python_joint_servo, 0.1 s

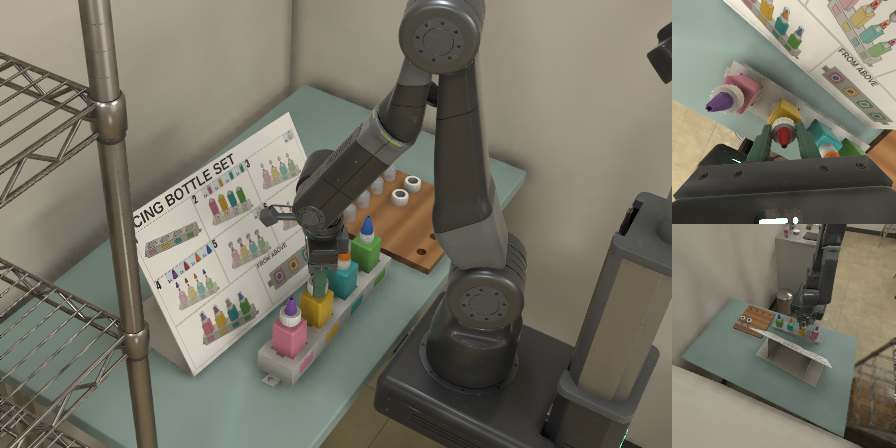R joints -19 24 125 0 32 162, 339 29 126, 0 0 -100, 59 -81 0, 34. Torso joints 487. Base. Camera -210 1024 1242, 35 -67 -65, -86 -51 6
arm.servo_j([-0.334, 0.410, 2.173, 0.007, 0.559, 2.835])
arm.gripper.move(0.034)
torso.move(0.487)
base.move(0.000, 0.000, 0.000)

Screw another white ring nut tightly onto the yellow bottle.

arm.servo_j([-0.334, 0.411, 2.173, 0.007, 0.559, 2.924])
arm.gripper.move(0.044)
